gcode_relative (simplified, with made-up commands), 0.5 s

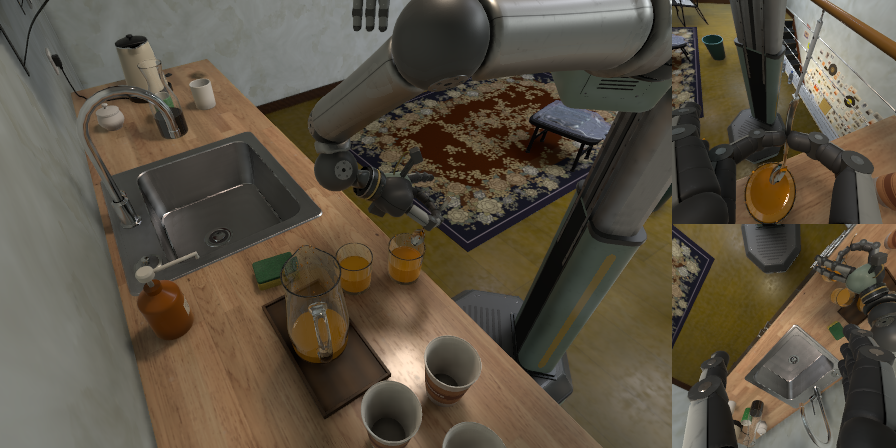R 479 80 495, 0 0 -100, 0 100 0, 126, tips 0 -75 145, 23 74 147, 0 74 147, -23 74 147. L 316 283 186, -80 -27 -54, -35 93 6, 0, tips 0 13 128, 23 -93 136, 0 -5 130, -23 -94 136. Camera 350 888 716, 20 -70 -69, -97 -24 -5

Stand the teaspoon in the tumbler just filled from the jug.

T2 G91 G1 X8.6 Y6.1 Z-33.3 A-1.5 B-0.4 C0.0 S0.0
